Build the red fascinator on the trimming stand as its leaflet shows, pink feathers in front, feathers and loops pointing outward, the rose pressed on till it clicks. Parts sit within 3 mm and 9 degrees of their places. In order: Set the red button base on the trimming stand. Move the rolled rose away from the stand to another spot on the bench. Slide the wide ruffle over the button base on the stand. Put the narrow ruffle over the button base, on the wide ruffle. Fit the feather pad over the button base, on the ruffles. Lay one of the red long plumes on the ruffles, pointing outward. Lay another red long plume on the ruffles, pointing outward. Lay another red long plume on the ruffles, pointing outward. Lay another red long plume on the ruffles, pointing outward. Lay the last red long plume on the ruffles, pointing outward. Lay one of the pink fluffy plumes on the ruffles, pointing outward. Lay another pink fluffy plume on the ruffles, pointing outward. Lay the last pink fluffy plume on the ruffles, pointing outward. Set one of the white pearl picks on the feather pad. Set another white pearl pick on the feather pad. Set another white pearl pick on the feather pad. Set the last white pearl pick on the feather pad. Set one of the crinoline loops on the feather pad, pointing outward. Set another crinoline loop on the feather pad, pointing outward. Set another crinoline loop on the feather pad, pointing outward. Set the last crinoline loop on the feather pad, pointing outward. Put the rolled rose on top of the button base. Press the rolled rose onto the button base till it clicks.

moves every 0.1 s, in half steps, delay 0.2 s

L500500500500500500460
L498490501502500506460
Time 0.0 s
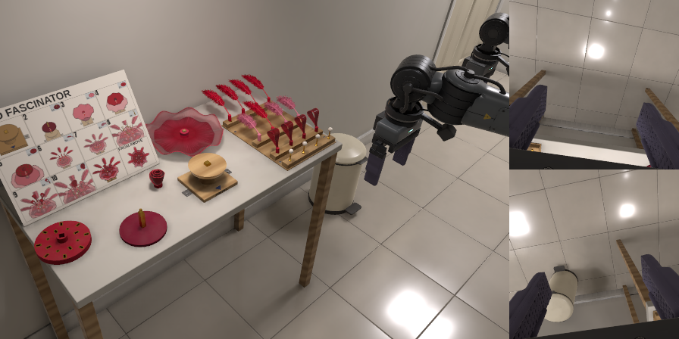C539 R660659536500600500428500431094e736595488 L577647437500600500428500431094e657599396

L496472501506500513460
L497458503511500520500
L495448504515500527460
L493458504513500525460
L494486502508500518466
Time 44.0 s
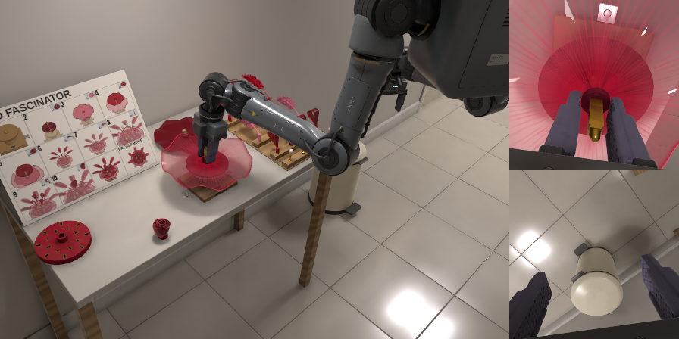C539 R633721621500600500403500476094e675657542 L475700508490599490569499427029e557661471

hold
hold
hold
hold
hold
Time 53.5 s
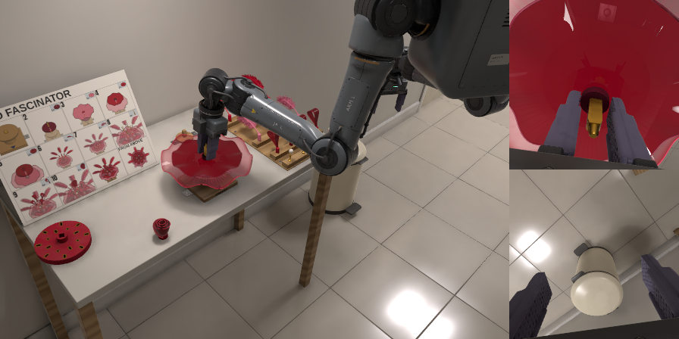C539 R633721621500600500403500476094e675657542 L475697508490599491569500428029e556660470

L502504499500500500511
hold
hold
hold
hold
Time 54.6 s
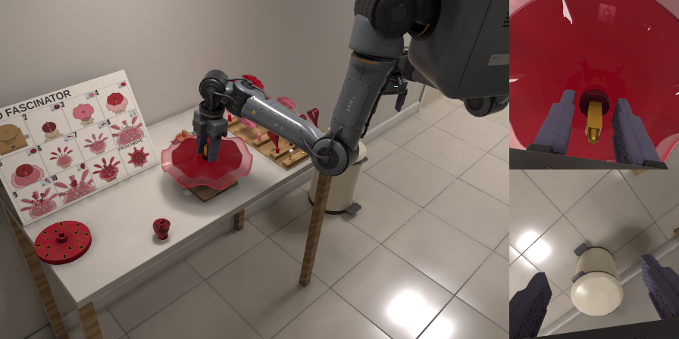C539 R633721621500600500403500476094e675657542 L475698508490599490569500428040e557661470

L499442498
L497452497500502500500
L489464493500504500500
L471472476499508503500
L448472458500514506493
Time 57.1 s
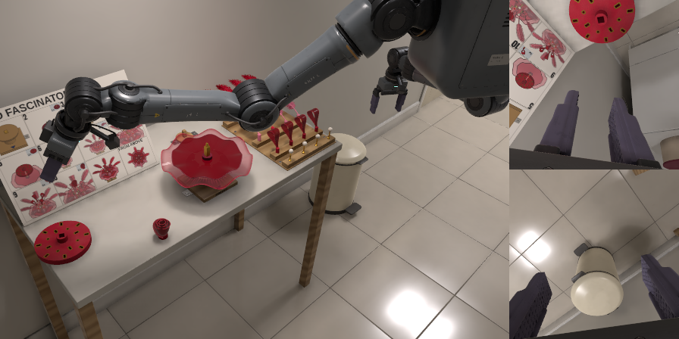C539 R633721621500600500403500476094e675657542 L396663442450587500501500400033e506632473

hold
R500506500e500506500 L500506500e502508499
R500518500e500518500 L500518500e502518499
R500530500e500530500 L500530500e500530500
R500538500e500538500 L500538500e500538500
R500546500e500542500 L500546500e502544499
R500552500e500542500 L500554500e502546499
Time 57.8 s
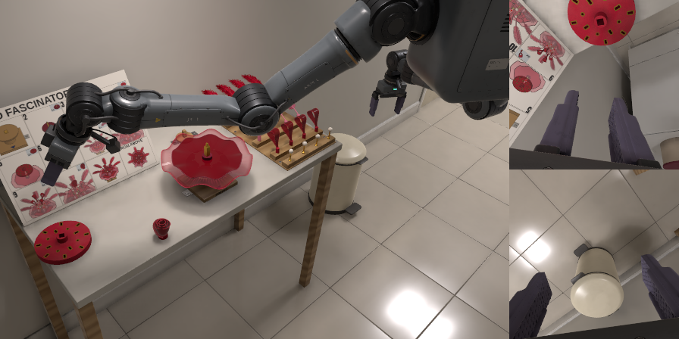C539 R633725621500600500403500476094e675661542 L396667442450587499501500400033e507636473

R500548500e500542500 L500548500e502544499
R500544500e500542500 L500544500e500542500
R500542500e500542500 L500542500e501542502
R500538500e500542500 L500538500e501542502
R500540500e500542500 L500540500e500542500
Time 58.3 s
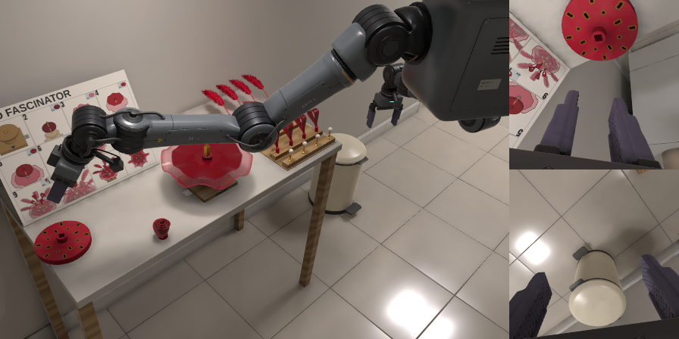C539 R633738621500600500403500476094e675673542 L395680442450587499501500400033e507648472

R500544500e500542500 L500542500e502542499
R500542500e500540500 L500542500e502542499
R500540500e500540500 L500540500e500540500
R500538500e500540500 L500538500e500540500
R500536500e500540500 L500538500e500540500
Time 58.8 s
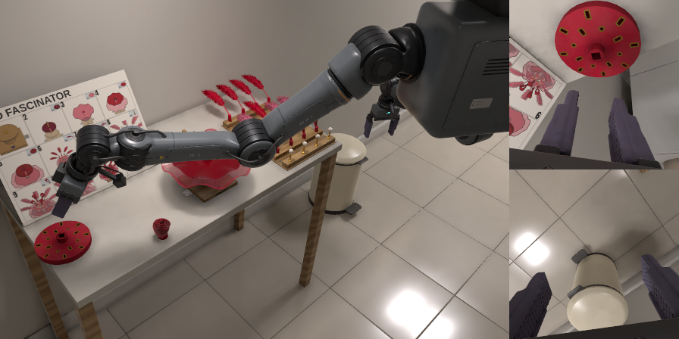C539 R633751621500600500403500476094e675686542 L396693442450587499501500400033e507662472

R500538500e500540500 L500538500e500540500
R500540500e500540500 L500540500e500540500
R500536500e500540500 L500536500e500540500
R500528500e500540500 L500528500e498538501
R500516500e500528500 L500516500e498526501
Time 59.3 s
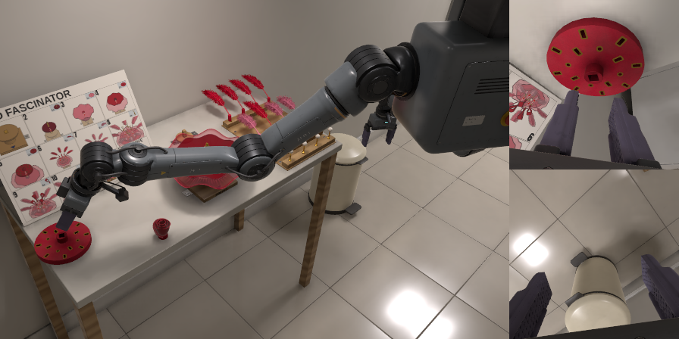C539 R633760621500600500403500476094e675695542 L396703442450587499501500400033e507671472

R500506500
hold
hold
L500502500
hold
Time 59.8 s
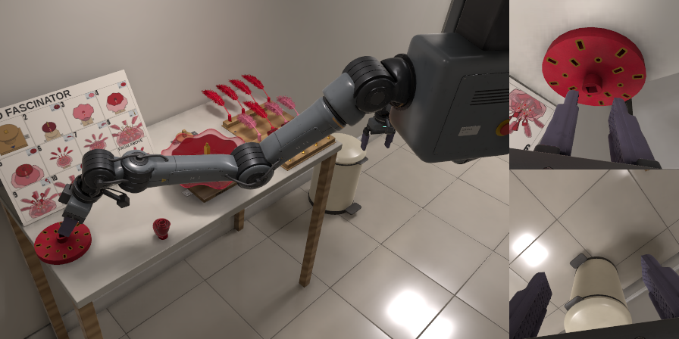C539 R633764621500600500403500476094e675701542 L396707442450587499501500400033e507676473

L496504501
L488514502
L482524502
L478532503
L477534501
L483532499
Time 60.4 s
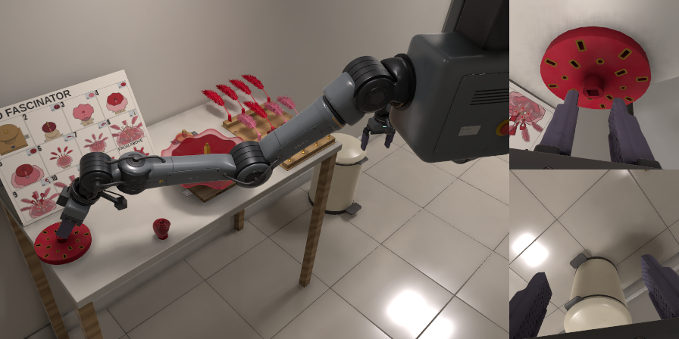C539 R633764621500600500403500476094e675701542 L393710442450587500501500400033e505674472

L487522500
L494512502
L498502501
hold
hold
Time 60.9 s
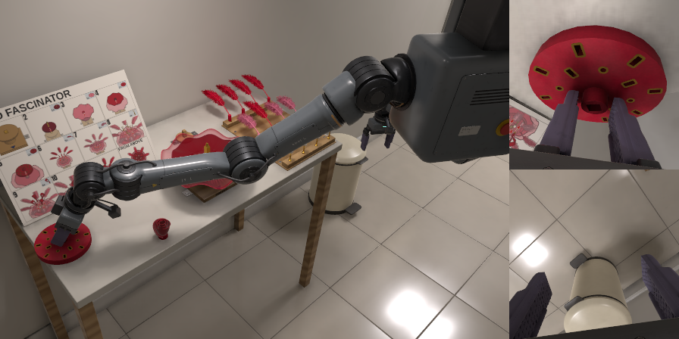C539 R633764621500600500403500476094e675701542 L389717442450587499501500400033e503670470

L500500500500498500491
hold
L500500500500500500500
hold
hold
hold
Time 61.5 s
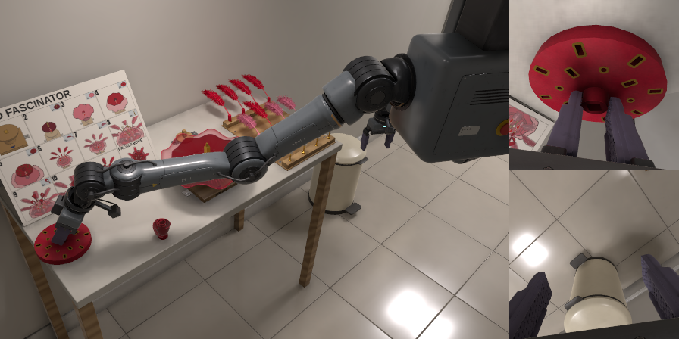C539 R633764621500600500403500476094e675701542 L389717442450587499502500400025e503670470

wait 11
L500500500500500500497
L500496500500500500490
L500484500499500503490
L498464501499500509490
L502440506496500520500
L504446505495498523500
L505478503497498511503
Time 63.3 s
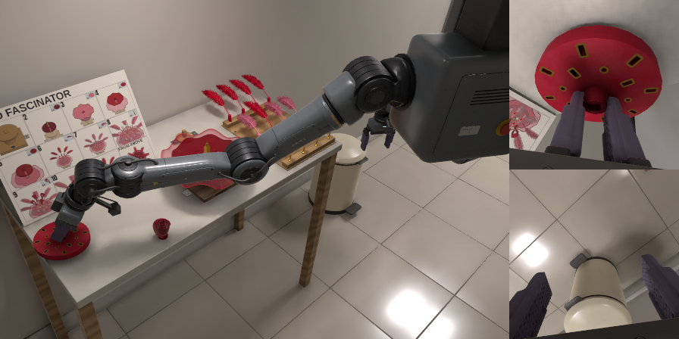C539 R633764621500600500403500476094e675701542 L389712442447585499502499400022e504672471

hold
L497498499
hold
hold
L502502499500500500508
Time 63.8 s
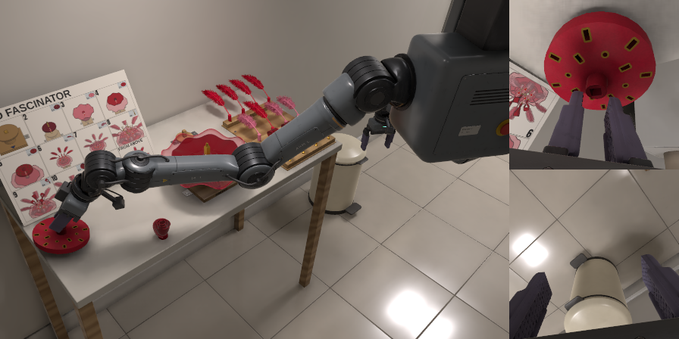C539 R633764621500600500403500476094e675701542 L389706443439579496503497400025e507677474

hold
L502504499501500497500
L506516500503500489500
L508528499503502484500
L504534499503502484500
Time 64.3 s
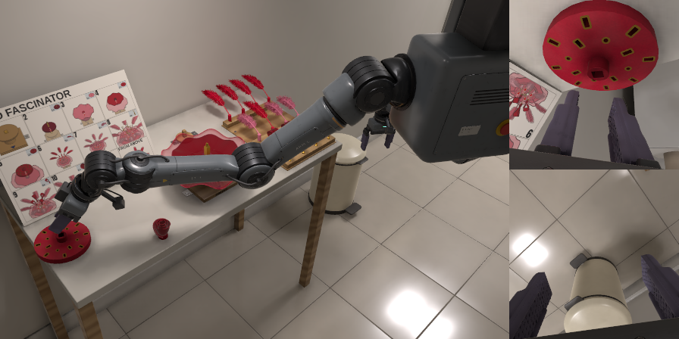C539 R633764621500600500403500476094e675701542 L390707443441581497503498400033e507676473

L500536500502502487500
L492532501
L489524499
L494512500
hold
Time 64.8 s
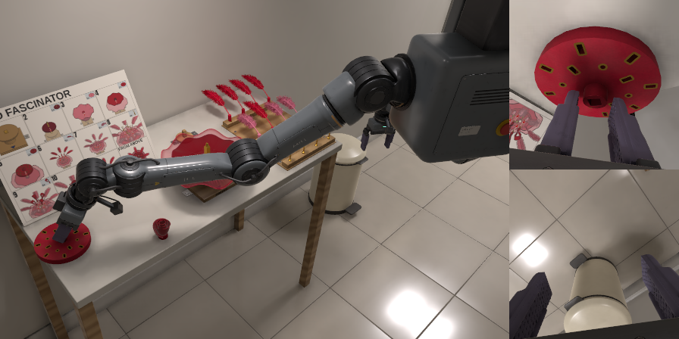C539 R633764621500600500403500476094e675701542 L390715443450586499501499400033e504672471

hold
L496500499
L493500498502500499492
hold
L498500501
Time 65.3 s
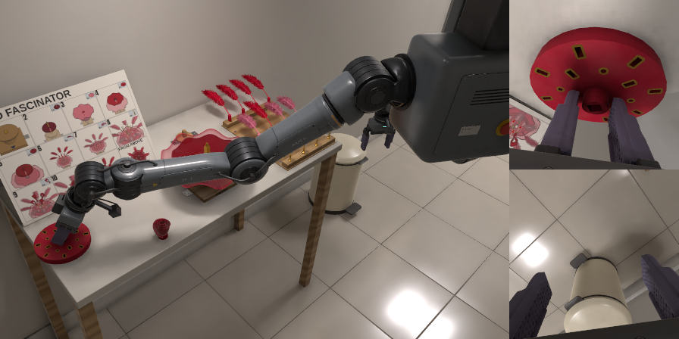C539 R633764621500600500403500476094e675701542 L389717443450586499501499400033e503670471

hold
hold
L500500500500500500497
hold
hold
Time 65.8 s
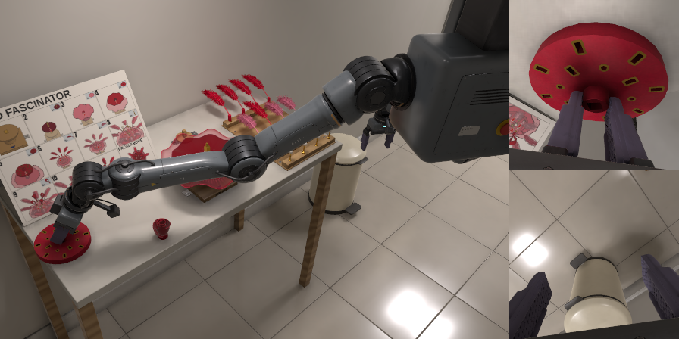C539 R633764621500600500403500476094e675701542 L388716443450587500501500400025e502669470

L500500500500500500490
L500500500500500500490
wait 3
L500500500500500500510
L500500500500500500504
L503502501
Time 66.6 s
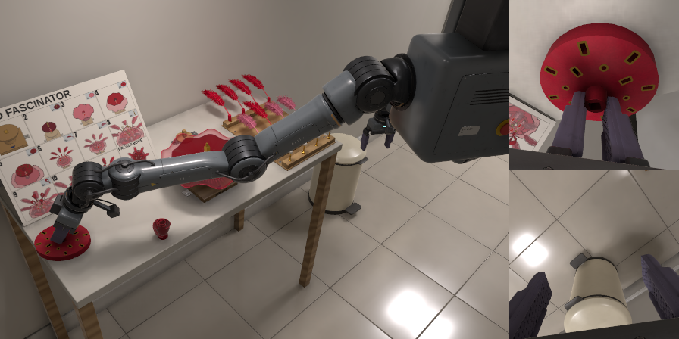C539 R633764621500600500403500476094e675701542 L388716443450587500501500400020e502669470

hold
hold
hold
hold
hold
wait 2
